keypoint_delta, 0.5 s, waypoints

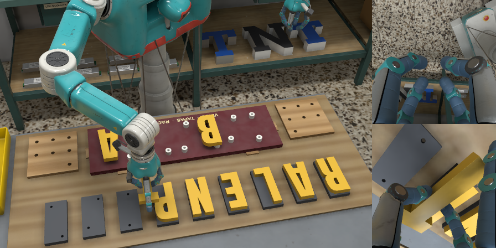R -109 1022 742, -1 100 0, 98 1 19, 16, tips 0 -12 121, 81 0 120, 0 17 123, -79 0 120. L 374 929 1357, 1 100 1, -49 1 -87, 26, tips 0 20 123, 20 0 123, 0 -20 123, -19 0 123. Base. Camera 1115, 0 73 69, 100 0 0

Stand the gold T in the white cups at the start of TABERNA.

R594501574514500504485500498t500531473i503500498m500455453r504500502 L500500500498500496502500504t500500500i500500500m500500500r501500500 B500500500
